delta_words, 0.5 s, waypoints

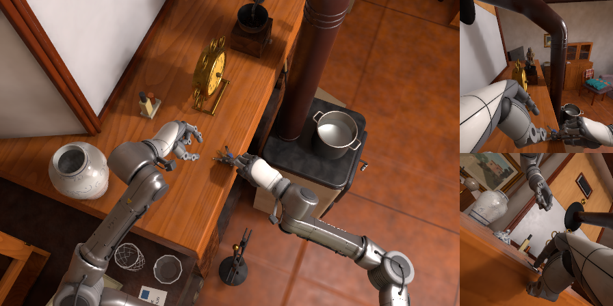R 26 1251 464, -60 64 47, -50 -77 40, 17, tips 15 27 134, 16 74 135, 7 47 80, -11 43 71. L -81 1062 449, 54 84 0, -15 9 -98, 17, tips 15 -28 135, 16 -73 136, 7 -48 80, -11 -43 71. Camera 2596, 1 93 38, 100 -1 0

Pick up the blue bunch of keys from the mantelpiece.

R right 7 down 9 near 3 tipaway 6 tipleft 8 close 5t500505499i500496500m500500500r500500500 L right 2 up 1 near 1 tipaway 0 close 1t501499500i500500500m500501499r500500500
